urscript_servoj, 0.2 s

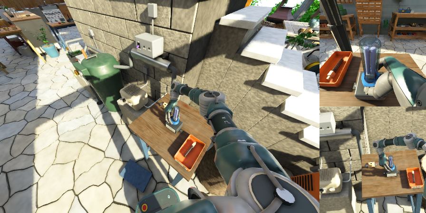R joints 69 32 -96 36 125 -104 -91, 487 -257 79, -56 -14 -82, -25 97 1, 50, tips 17 13 124, 24 78 126, 6 78 125, -10 43 56, -22 42 51. Torso joints 770. Base. Camera 128 -30 688, 63 -21 -75, -32 -95 0
servoj([1.2077, 0.5550, -1.6761, 0.6284, 2.1860, -1.8165, -1.5938])
rq_move(123)
set_thumb([0.017, 0.013, 0.124])
set_index([0.024, 0.078, 0.126])
set_middle([0.006, 0.078, 0.125])
set_ring([-0.010, 0.043, 0.056])
set_little([-0.022, 0.042, 0.051])
set_torso([0.770])
set_base([0.000, 0.000, 0.0000])

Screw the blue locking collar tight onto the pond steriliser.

servoj([1.1591, 0.7255, -1.5739, 0.7986, 2.2863, -1.6221, -1.3267])
rq_move(162)
set_thumb([0.016, 0.050, 0.114])
set_index([0.022, 0.058, 0.121])
set_middle([0.006, 0.059, 0.120])
set_ring([-0.011, 0.043, 0.055])
set_little([-0.021, 0.041, 0.052])
set_base([0.000, 0.000, -0.0004])
